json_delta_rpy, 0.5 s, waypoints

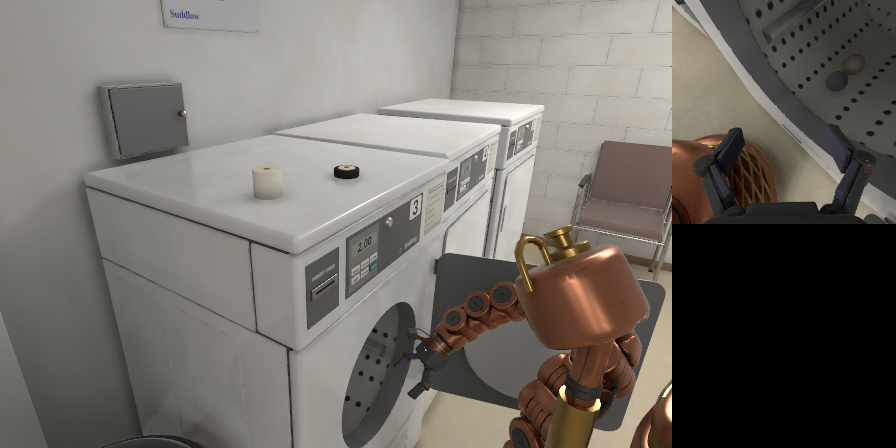R 395 67 544, 25 65 -72, 92 -39 -3, 96. Camera -223 728 1364, 76 -54 -37, -58 -82 0

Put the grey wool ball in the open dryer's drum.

{"arm": {"position": {"x": -16.3, "y": -5.6, "z": 6.9}, "rotation": {"roll": 0.3, "pitch": 0.6, "yaw": 2.1}}}
